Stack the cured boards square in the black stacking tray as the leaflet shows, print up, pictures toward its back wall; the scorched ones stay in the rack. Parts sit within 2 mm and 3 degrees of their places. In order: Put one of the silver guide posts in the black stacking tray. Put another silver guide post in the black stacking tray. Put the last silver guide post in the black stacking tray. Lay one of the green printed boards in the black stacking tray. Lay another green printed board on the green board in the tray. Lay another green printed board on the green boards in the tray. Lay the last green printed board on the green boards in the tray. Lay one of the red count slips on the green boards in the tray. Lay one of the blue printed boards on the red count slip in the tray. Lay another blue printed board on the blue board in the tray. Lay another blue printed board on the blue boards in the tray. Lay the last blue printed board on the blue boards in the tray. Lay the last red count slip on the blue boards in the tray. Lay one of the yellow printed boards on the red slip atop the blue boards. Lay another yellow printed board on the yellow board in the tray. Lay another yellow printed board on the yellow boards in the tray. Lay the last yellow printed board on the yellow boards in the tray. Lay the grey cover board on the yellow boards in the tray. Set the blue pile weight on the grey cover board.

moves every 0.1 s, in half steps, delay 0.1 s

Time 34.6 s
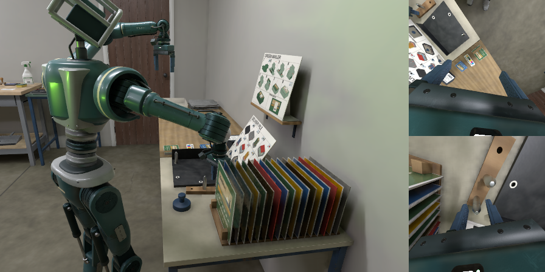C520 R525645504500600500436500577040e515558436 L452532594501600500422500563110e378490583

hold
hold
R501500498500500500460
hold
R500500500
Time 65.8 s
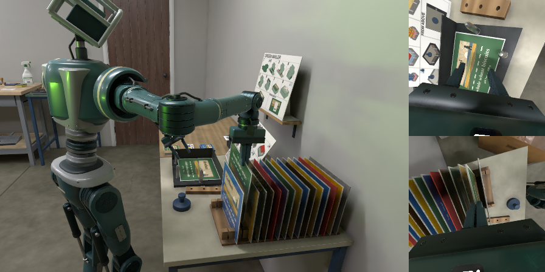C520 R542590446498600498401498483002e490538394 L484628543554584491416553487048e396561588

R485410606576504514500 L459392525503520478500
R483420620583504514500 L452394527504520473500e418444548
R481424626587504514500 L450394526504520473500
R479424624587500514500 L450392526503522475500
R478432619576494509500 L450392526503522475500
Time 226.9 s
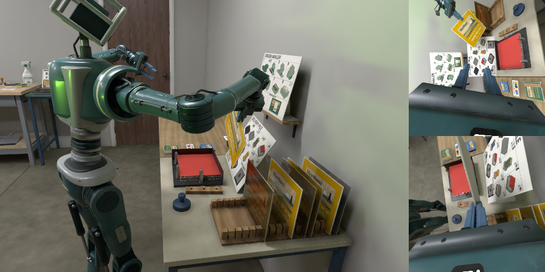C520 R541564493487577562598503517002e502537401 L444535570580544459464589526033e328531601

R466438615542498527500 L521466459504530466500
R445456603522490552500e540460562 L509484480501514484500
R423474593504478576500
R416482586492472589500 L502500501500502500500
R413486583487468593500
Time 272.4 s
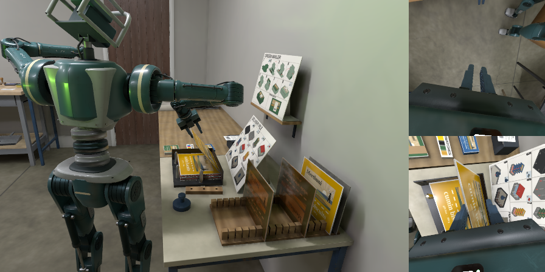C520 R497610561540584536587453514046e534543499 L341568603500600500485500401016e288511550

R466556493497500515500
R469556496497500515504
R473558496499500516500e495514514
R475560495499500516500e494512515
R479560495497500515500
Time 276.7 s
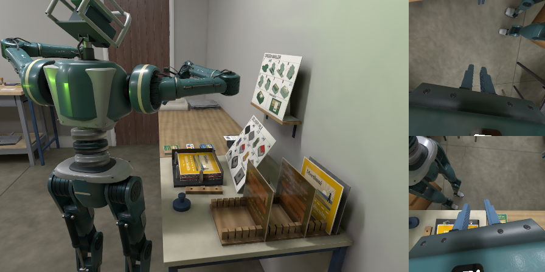C520 R451566569436576495460473588033e530534511 L341568603500600500485500401016e288511550

R449406521568460535500
R446414518582472530500
R441420515588482527500e507504483
R442424513588488527500e508508481
R446428511581490527500e506512487
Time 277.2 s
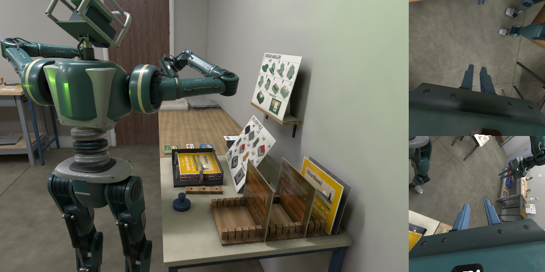C520 R437541574417554511452419534033e530535513 L341568603500600500485500401016e288511550

R461446507563494522500
R475466505541496514500
R489484502520498506500
hold
hold
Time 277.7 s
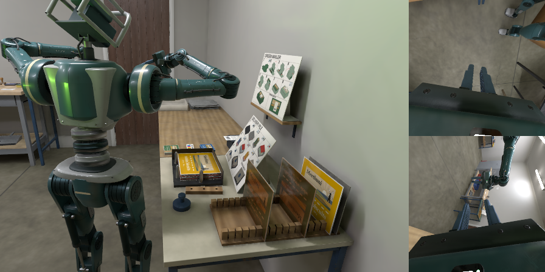C520 R428529576409530527466407488033e530537512 L341568603500600500485500401016e288511550

R500500500
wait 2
B500501495
B498504481
B497508462
B495511447
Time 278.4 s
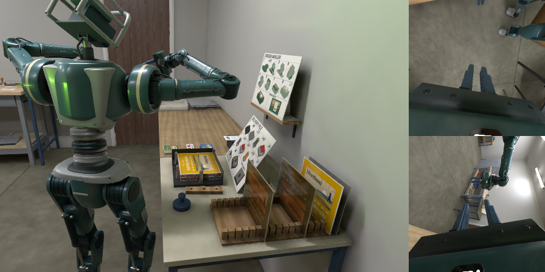C520 R430529575410530530465407490033e530537510 L344568605500600500482500402016e289511552

B495512441
B495510445
B497508459
B499504478
B500501492
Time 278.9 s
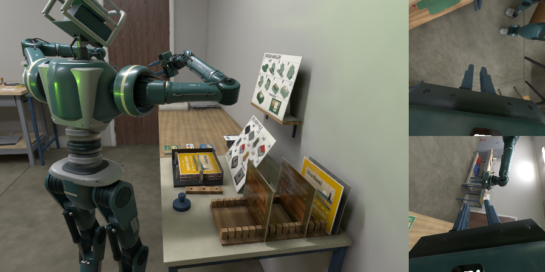C520 R441529566416530546464407496033e527537484 L361568611500600500464500407016e298511570

B500500496
B500500491
B500500485
B500500479
B500500474
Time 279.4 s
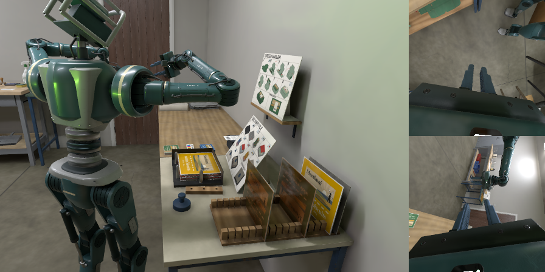C520 R444529564418530549464407497033e527537479 L366568613500600500461500408016e301511574

B500500469
B500500464
B500500460
B500500455
B500500451
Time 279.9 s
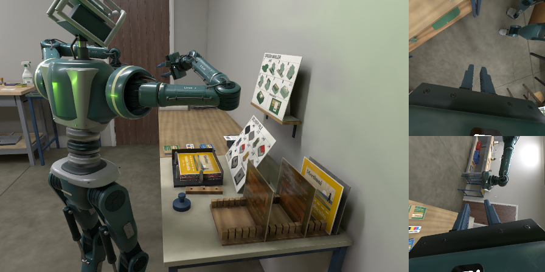C520 R454529557425530559464407502033e526537463 L382568615500600500450500414016e312511584

B500501446
B500501442
B500500439
B500500436
B500500432
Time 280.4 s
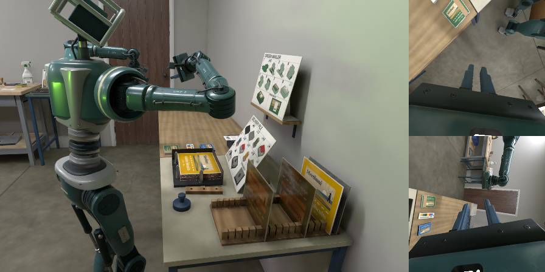C520 R468529543439530573465407509033e519537437 L410568614500600500433500426016e334511598

B500500427
B500500424
B500500423
B500500420
B500501417
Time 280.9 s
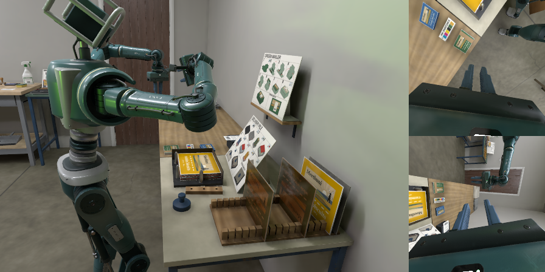C520 R481529521460530587469407518033e503537405 L444568605500600500416500446016e366511609

B500501415
B500500414
B500500412
B500500411
B500500410
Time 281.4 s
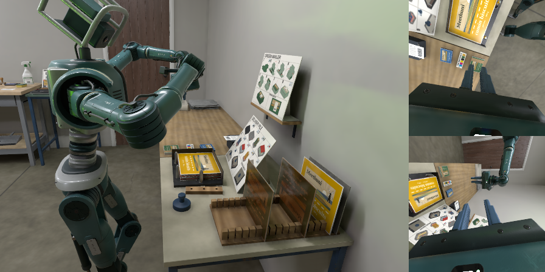C520 R489529491489530595476407527033e474537375 L480568583500600500403500475016e406511611

B500500410
B500501410
B500501409
B500500409
B500500409
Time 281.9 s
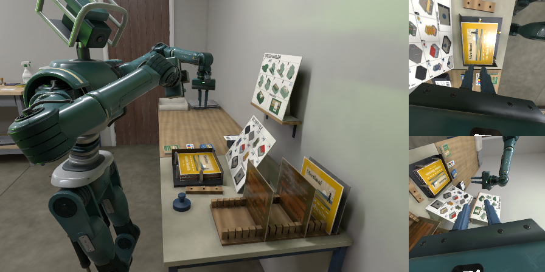C520 R487529460520530593486407533033e435537355 L507568549500600500400500507016e446511599

B500500411
B500500413
B500500414
B499501415
B499501418
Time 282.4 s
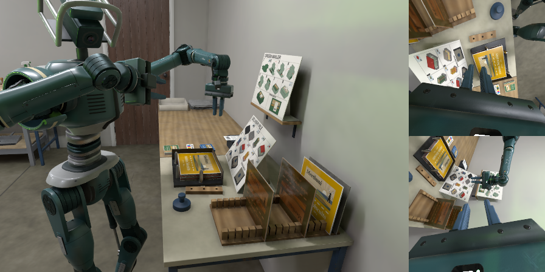C520 R474529431549530582497407536033e392537347 L522568509500600500408500539016e481511576

B500500420
B501500423
B500500426
B500500428
B500500431
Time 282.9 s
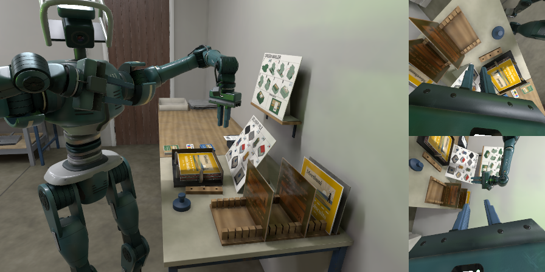C520 R457529410570530565507407535033e354537353 L525568471500600500422500563016e504511547

B500501435
B500501439
B500500443
B500500447
B500500451
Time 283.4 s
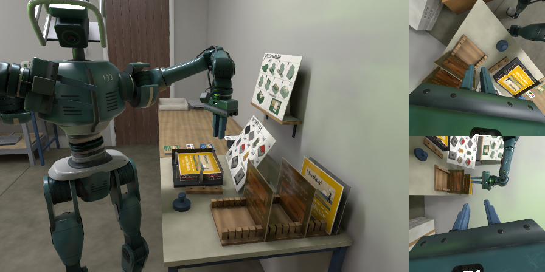C520 R439529397582530548515407533033e325537365 L519568442500600500438500579016e516511519

B500500456
B500500460
B500500465
B500500470
B500500475
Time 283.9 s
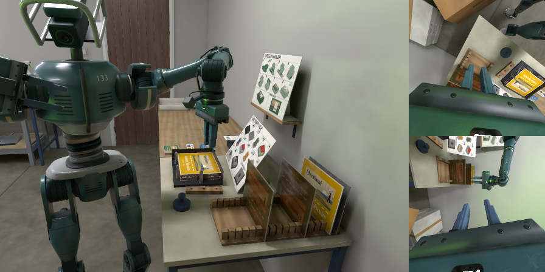C520 R426529391589530535520407530033e307537377 L511568424500600500451500587016e520511499

B500500480
B500500484
B500500490
B500500495
B501503492
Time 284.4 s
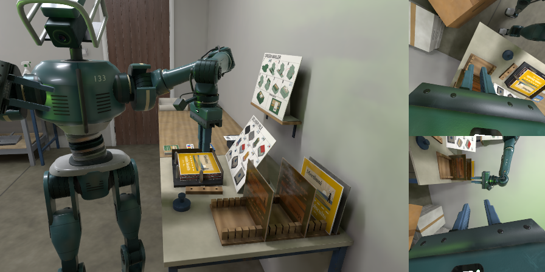C520 R420529389591530530521407529033e300537383 L508568417500600500456500590016e521511491

B502511478
B504520460
B506526447
B507528443
B507526447
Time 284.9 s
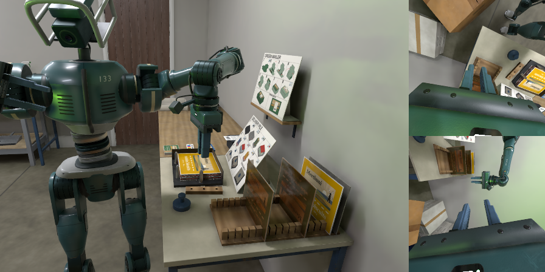C520 R417529389593530519525407526033e298537395 L507568405500600500467500594016e528511479

B505519459
B503510477
hold
hold
hold
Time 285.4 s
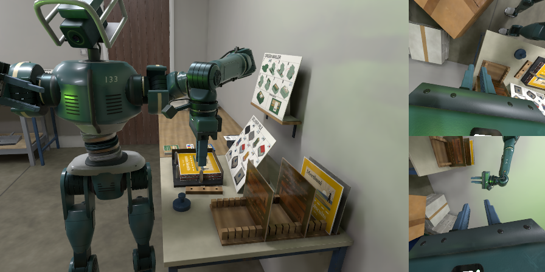C520 R414529388595530509527407524033e296537409 L506568395500600500477500597016e535511464

hold
hold
L508504503495496511518
L518506505489492526500
L536512511477484550500
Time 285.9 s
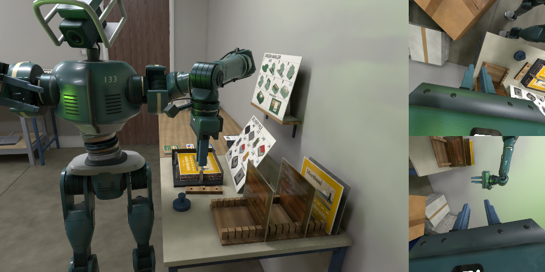C520 R414529388595530509527407524033e296537408 L507568395495600498475501597020e536512466

L551514514468476570500
L563514514465472583500
L567510515462470586500
L569508513461470588500
L573506517461470588500
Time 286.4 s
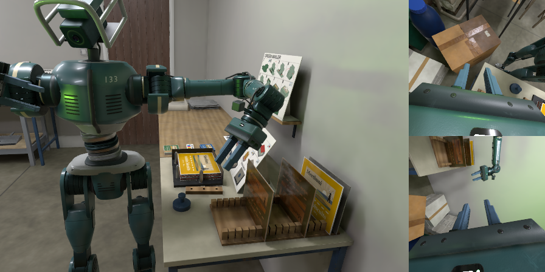C520 R415529388595530509527407524033e296537408 L521572399440571464452504588034e543533491

L582504523466468584500
L586504530476464576500
L592506542489460568500
L596508554502458560500
L603512566517456553500
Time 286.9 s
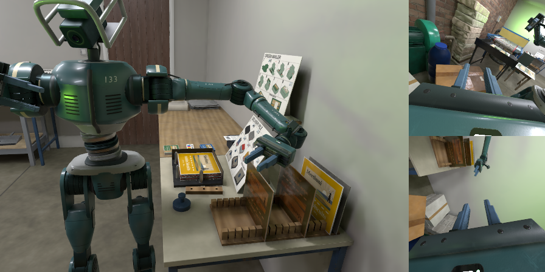C520 R414529388595530509527407524033e296537408 L544573408429512431430480569034e542541502

L604514575527458548500
L603516579532458544500
L603520579532458544500
L603520579532458544500
L602522581534460538500
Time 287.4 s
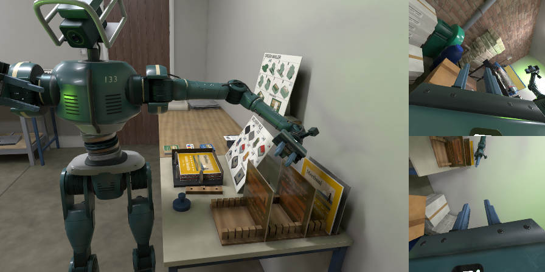C520 R414529388595530509527407524033e296537408 L571578428457507410429436530034e538543514

L598522583538466522500
L592522585542476502500
L582522589548490477500
L575520591555502453500
L572518593560512437500
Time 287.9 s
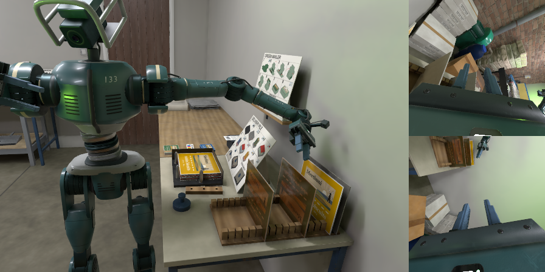C520 R414529388595530509527407524033e296537408 L595583451478539411428432488034e537540517

L573518599565518428500
L571520598563520427500
L568522591558520431500
L547540562540516452500
L522556528520508478500
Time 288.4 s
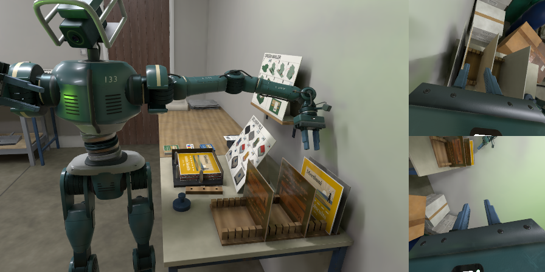C520 R414529388595530509527407524033e296537408 L613588475507584447402495479034e536534519

L507546505507504493500
L500520500
hold
hold
hold
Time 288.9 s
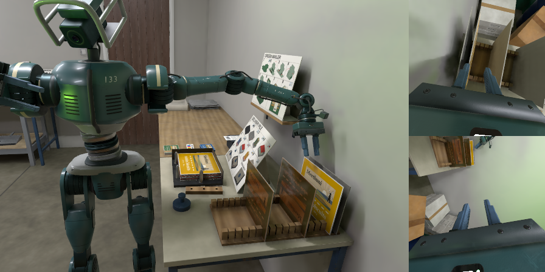C520 R414529388595530509527407524033e296537408 L614596477510587451402501482034e536534518

hold
hold
hold
L500496500
hold
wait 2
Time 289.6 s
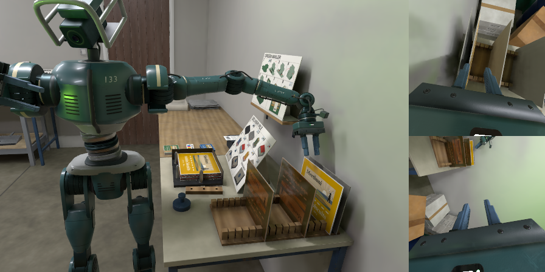C520 R414529388595530509527407524033e296537408 L614595477510587451402501482034e536534518

L510524502
L519548504
L517556500500502500500
L507548500
L500532500
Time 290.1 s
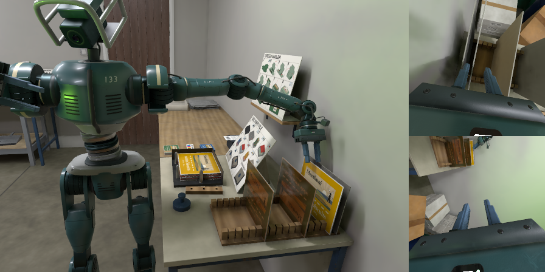C520 R415529388595530509527407524033e296537408 L617604477509587451402501483034e539537512

L499520502
L500512500
hold
L500500500
L499498502500500500466
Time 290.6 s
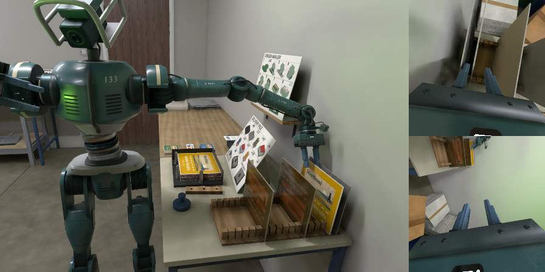C520 R414529388595530509527407524033e296537408 L617608477510587451402501483034e540539510

hold
hold
hold
hold
hold
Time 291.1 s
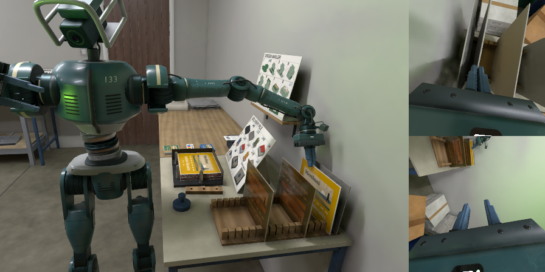C520 R414529388595530509527407524033e296537408 L617608477510587451402501483003e540539510

L500500500
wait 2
L500486500
L500466500
L497438498
L491416496
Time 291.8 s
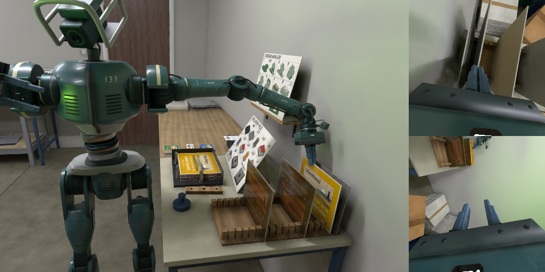C520 R415529388595530509527407524033e296537408 L617605478510587451402501482002e539538511

L470398494
L455388491e462460569
L451380490e461456560
L456380489e470460540
L461380490497500501500
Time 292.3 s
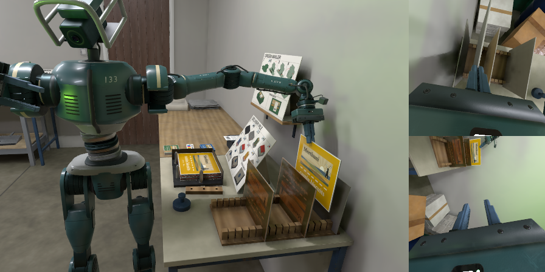C520 R414529388595530509527407524033e296537408 L609579476510587452402502482002e532528525

L464382489
L452398481497502508500
L437424468496504517500
L416460446493506527500
L399488432491508538500
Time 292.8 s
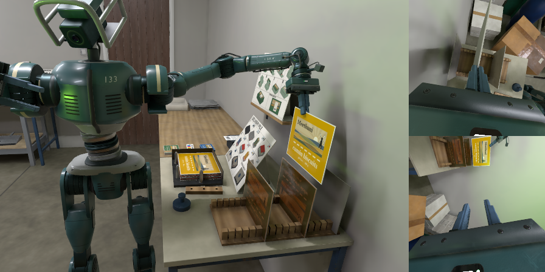C520 R414529388595530509527407524033e296537408 L597551472505587451401496483002e527519529

L387502424491508545500
L384504425491508545500
L384504425491510545500
L386500426491510545500
L387500424493508546500
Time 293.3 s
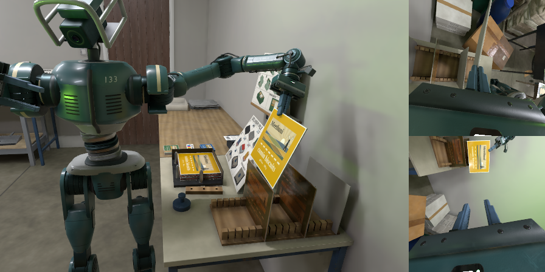C520 R414529388595530509527407524033e296537408 L568550453471579446408461492002e527519530

L385500423493508546500
L387500424491508545500
L389498425491508545500
L389498425491508545500
L390496424491508545500
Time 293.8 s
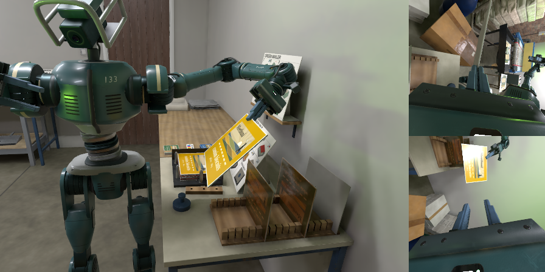C520 R414529388595530509527407524033e296537408 L539550434439557445431428502002e530523526

L392496425491508545500
L392496425491508545500
L392496425491508545500
L393496426491508545500
L395496427494508544500
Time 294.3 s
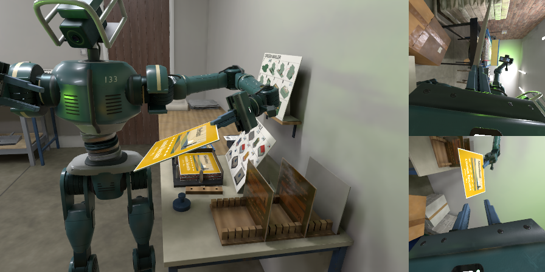C520 R414529388595530509527407524033e296537408 L510549414419524447464408513002e537530516

L393496426494508544500
L394496424491506545500
L396498425491506545500
L401498429493506541500
L409498435494508540500e497560396
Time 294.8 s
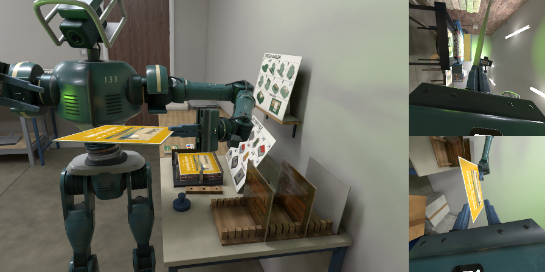C520 R414529388595530509527407524033e296537408 L483548396412487454504402521002e543543494

L432498451494504530500
L455500466497502518500
L478502482499500509500
hold
hold
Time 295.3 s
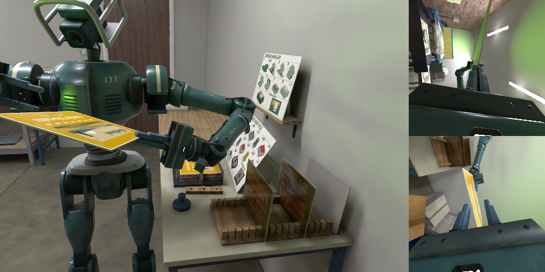C520 R414529388595530509527407524033e296537408 L468547385416466458527406523002e541554476

hold
B500497504
B499491514
B498482527
B497475537
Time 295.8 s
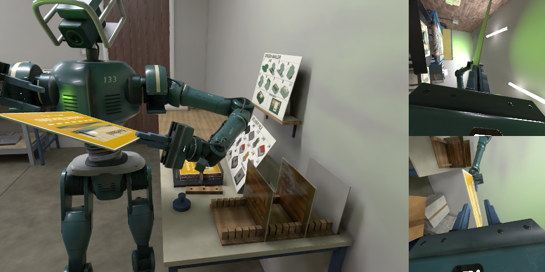C520 R415529388595530512527407524033e296537406 L468548386417465456526407524002e540554478

B497472543
B497473542
B498477535
B498485523
B499494510
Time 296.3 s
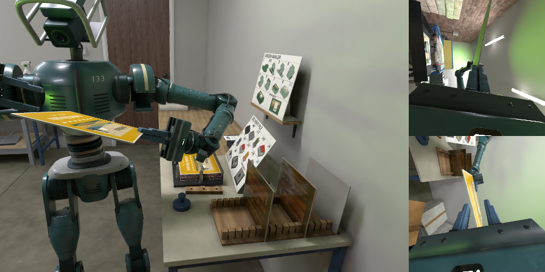C520 R415529387592530525523407528033e295537389 L468548393424466445522407528002e527554494

B500500505
B500502507
B500501514
B500500521
B501499528
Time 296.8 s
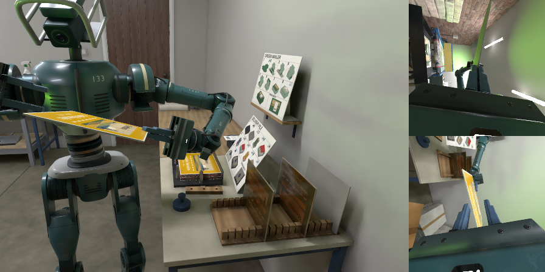C520 R418529388591530528522407529033e297537386 L471548396426465442521407529002e525554499

B500500533
B500500539
B500500544
B500500549
B500500553
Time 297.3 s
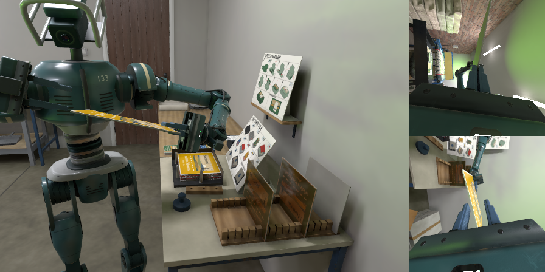C520 R431529393586530540518407531033e310537374 L482548407435466433517407531002e522554516

B501500558
B501500563
B500500567
B500500571
B501500574
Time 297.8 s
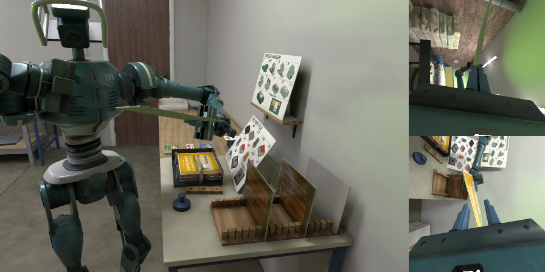C520 R450529403575530559511407535033e335537359 L496548429451466420510407534002e511554543

B501501577
B500501580
B500500583
B500500585
B501500586
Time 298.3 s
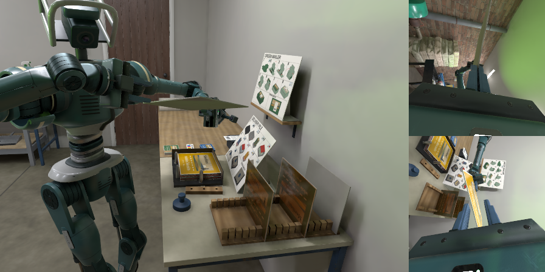C520 R470529424555530578500407536033e372537348 L507548461476465409500407536002e490554574

B501500588
B501500589
B500501590
B500501589
B500500590
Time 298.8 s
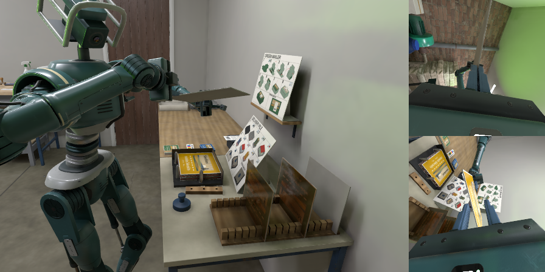C520 R485529451528530591489407534033e416537349 L508548499506466406488407534002e456554600

B501500589
B501500588
B501500586
B500500584
B500500583
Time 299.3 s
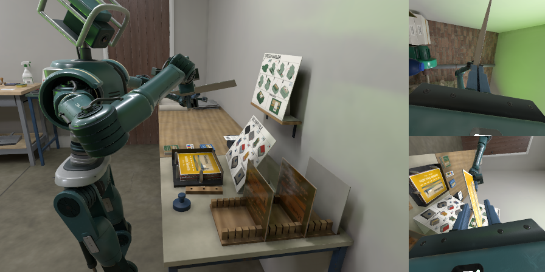C520 R490529482498530595479407529033e457537363 L498548535536466413478407528002e416554614

B500500579
B501500576
B501501572
B501501570
B500500566
